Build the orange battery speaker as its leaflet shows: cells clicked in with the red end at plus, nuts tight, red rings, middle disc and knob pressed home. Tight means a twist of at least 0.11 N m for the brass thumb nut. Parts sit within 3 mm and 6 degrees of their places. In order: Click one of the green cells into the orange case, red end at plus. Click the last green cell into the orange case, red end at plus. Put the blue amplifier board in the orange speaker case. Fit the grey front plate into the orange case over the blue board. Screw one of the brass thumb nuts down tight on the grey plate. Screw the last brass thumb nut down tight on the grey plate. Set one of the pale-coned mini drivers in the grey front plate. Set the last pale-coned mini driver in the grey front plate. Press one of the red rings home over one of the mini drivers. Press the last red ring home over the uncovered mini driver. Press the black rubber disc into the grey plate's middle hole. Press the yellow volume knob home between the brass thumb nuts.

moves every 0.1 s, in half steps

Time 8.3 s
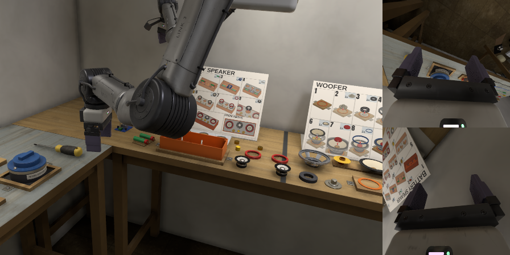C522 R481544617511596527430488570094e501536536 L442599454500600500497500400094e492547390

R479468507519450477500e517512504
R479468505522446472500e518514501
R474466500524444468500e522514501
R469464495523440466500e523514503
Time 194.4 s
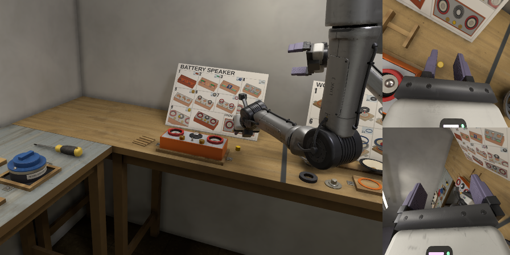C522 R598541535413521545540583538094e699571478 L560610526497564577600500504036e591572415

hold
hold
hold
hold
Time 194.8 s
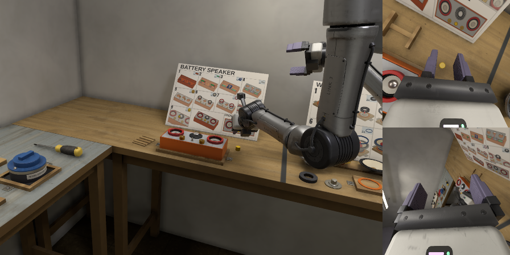C522 R597540535413521545540583538094e698571478 L559610526497564577600500504036e590572415

hold
L500524500
L500548500
L500556500
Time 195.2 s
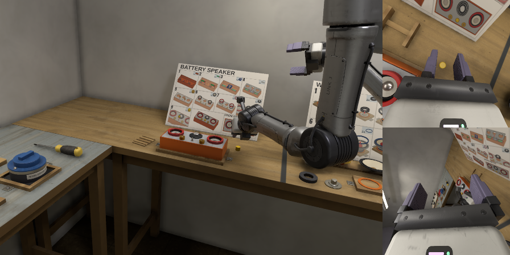C522 R597540535413521545540583538094e698571478 L559615526497564577600500504036e589572416

L500552500
L501546498
L501536498
L500522500
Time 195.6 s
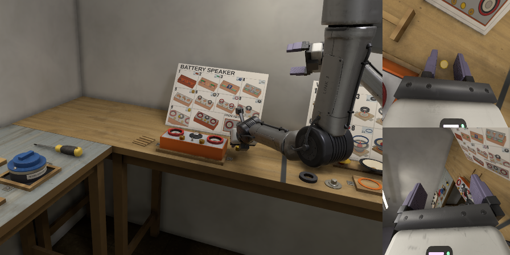C522 R597540535413521545540583538094e698571478 L559625526497564577600500504036e587572417

hold
hold
L500500500
hold
hold
L500500500500500500473
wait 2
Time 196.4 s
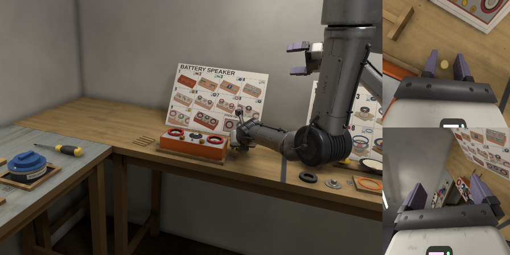C522 R597540535413521545540583538094e698571478 L559626527497564577600500504036e587572418

hold
hold
hold
hold
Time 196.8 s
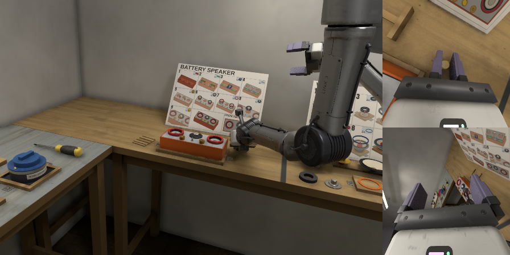C522 R597540535413521545540583538094e698571478 L559626527497564577600500504018e587572418

hold
L500496500
L498478499e501500493
L498456499e508500491
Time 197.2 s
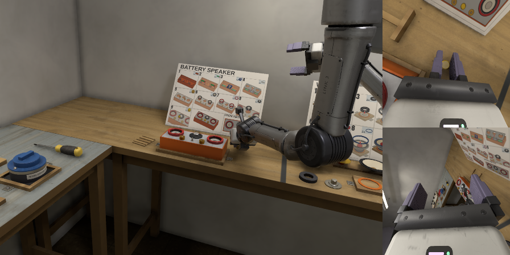C522 R597540535413521545540583538094e698571478 L559623526497564577600500504018e587572417

L498442499e513500490
L494434498500498500500e512500492
L473434488500496500500
L447440476500494500500
